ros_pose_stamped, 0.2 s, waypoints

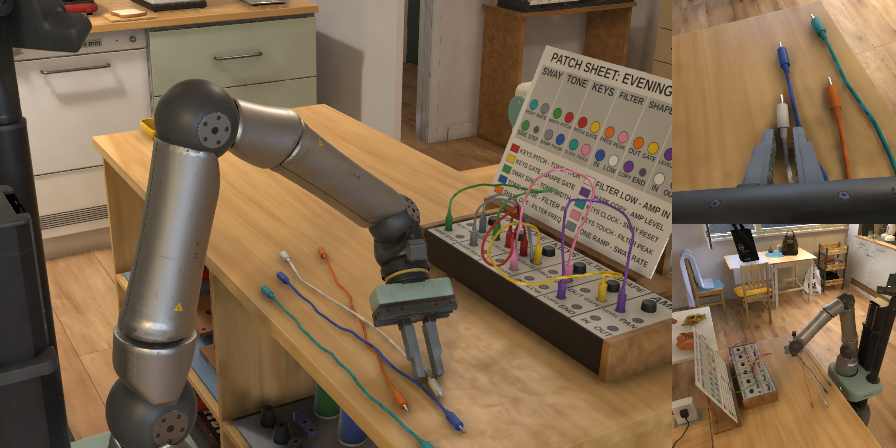R 393 -115 16, -17 -69 -71, -97 24 0, 16. Base. Camera -234 -982 677, 45 80 -39, 87 -49 0
pose: {position: {x: 0.3934, y: -0.1149, z: 0.0157}, orientation: {x: 0.572, y: -0.726, z: 0.235, w: 0.301}}
gripper: {position: 0.0162}
base: {forward: 0.0000, left: 0.0000, turn_left: 0.000}

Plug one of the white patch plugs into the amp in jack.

pose: {position: {x: 0.3932, y: -0.1154, z: 0.0156}, orientation: {x: 0.572, y: -0.726, z: 0.235, w: 0.301}}
gripper: {position: 0.0180}
